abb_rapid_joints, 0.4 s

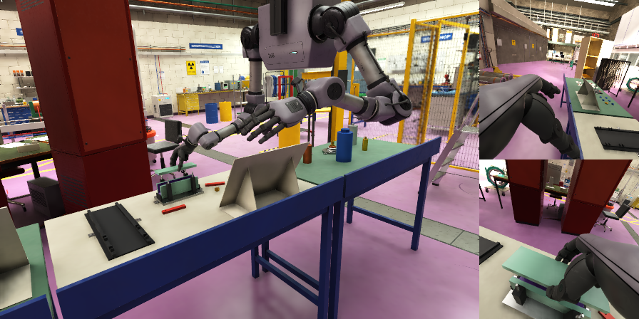R joints -9 6 85 -36 -62 113, 403 -415 153, 37 1 -93, 0 -100 -1, 49, tips 14 15 125, 23 78 125, 5 79 125, -12 43 56, -28 40 51. L joints -18 30 132 29 -41 52, 459 262 427, 40 -63 -66, -92 -32 -24, 96, tips 15 12 123, 26 -105 124, 5 -106 125, -16 -106 122, -40 -102 103. Torso joints 764. Base. Camera 954 844 569, -58 -77 -28, -79 61 -4
T_ROB_R: MoveAbsJ [-9.1,6.2,84.9,-35.9,-61.8,112.9], vmax, fine, tool0;
T_ROB_R: g_MoveTo 48.7;
T_ROB_R: Set_thumb [14.5,14.7,124.7];
T_ROB_R: Set_index [23.3,78.3,125.4];
T_ROB_R: Set_middle [5.0,78.6,125.5];
T_ROB_R: Set_ring [-11.8,42.9,55.9];
T_ROB_R: Set_little [-27.8,40.5,50.7];
T_ROB_L: MoveAbsJ [-18.0,30.2,132.1,28.7,-41.4,51.7], vmax, fine, tool0;
T_ROB_L: g_MoveTo 96.0;
T_ROB_L: Set_thumb [15.1,12.0,123.1];
T_ROB_L: Set_index [25.9,-105.5,124.4];
T_ROB_L: Set_middle [5.0,-106.3,125.3];
T_ROB_L: Set_ring [-16.1,-106.4,121.7];
T_ROB_L: Set_little [-39.7,-102.1,103.1];
Set_torso [764.3];
Set_base [0.0,0.0,0.0];

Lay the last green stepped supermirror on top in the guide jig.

T_ROB_R: MoveAbsJ [-8.1,5.9,81.4,-36.8,-60.6,114.3], vmax, fine, tool0;
T_ROB_R: g_MoveTo 33.8;
T_ROB_R: Set_thumb [19.5,52.7,112.7];
T_ROB_R: Set_index [21.4,58.0,120.5];
T_ROB_R: Set_middle [5.0,59.3,120.1];
T_ROB_R: Set_ring [-11.7,43.0,55.9];
T_ROB_R: Set_little [-27.6,40.5,50.7];
T_ROB_L: Set_thumb [15.0,11.9,123.1];
T_ROB_L: Set_index [25.9,-105.4,124.4];
T_ROB_L: Set_middle [5.0,-106.2,125.3];
T_ROB_L: Set_little [-39.7,-102.0,103.2];
Set_base [0.1,0.0,0.0];
